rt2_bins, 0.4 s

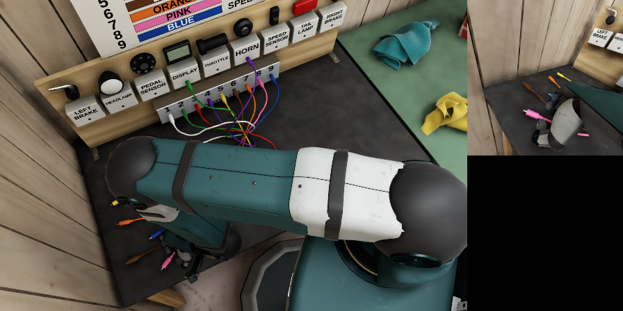R 442 99 27, 14 40 -91, 94 -33 0, 13, tips 17 27 106, 17 67 108, 7 43 74. Base. Camera 188 181 990, 21 -39 -90, -92 -39 -4

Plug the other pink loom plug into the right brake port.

0 128 128 127 128 128 128 221 128 128 128 128 128 128 128 128 128 128 128 128
